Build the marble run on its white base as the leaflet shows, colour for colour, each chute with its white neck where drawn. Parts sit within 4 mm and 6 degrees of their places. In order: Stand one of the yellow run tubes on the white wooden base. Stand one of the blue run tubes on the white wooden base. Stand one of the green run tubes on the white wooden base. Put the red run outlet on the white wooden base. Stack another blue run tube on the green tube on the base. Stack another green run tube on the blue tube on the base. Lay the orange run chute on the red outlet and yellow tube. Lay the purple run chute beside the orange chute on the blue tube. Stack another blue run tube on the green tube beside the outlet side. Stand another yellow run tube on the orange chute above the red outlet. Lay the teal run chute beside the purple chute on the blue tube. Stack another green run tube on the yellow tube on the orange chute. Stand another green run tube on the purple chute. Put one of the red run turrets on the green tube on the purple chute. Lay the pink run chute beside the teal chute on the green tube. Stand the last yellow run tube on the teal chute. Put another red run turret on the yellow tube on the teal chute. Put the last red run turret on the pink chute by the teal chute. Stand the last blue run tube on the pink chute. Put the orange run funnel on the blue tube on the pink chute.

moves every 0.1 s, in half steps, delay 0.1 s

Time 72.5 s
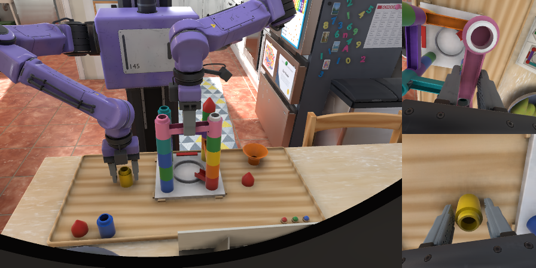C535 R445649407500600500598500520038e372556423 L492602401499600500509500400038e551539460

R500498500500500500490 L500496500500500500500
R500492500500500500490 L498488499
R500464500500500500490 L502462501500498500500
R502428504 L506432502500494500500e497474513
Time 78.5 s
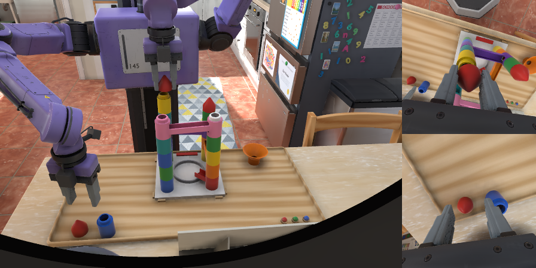C535 R427637367500600501599500488050e371557423 L473587431500600500598500520037e538511481

R490518481
hold
hold
R502498501500500500500
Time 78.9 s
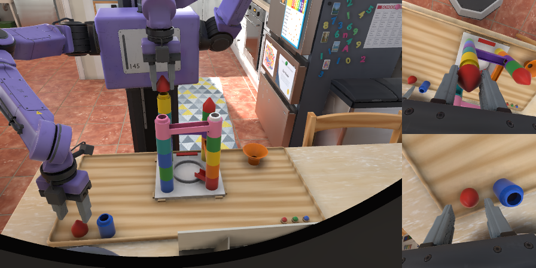C535 R425641364500600500599500485050e371558422 L473587432499600500598501520037e538511481

hold
hold
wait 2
R500524500 L502512501
R501548498 L502526501501500498500
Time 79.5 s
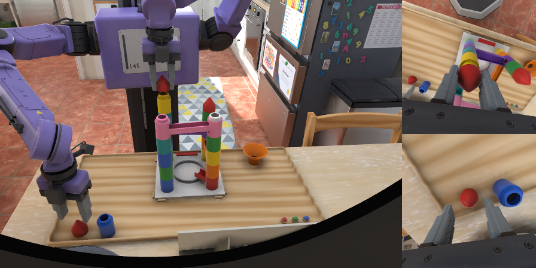C535 R425641364500600500599500485050e372558422 L473587432499600500598501520037e538511481

R500568500 L502534501e499510486
R501564498 L500532500e500510484
R500548500 L500524500
R500528500500500500460 L499514502500500500514
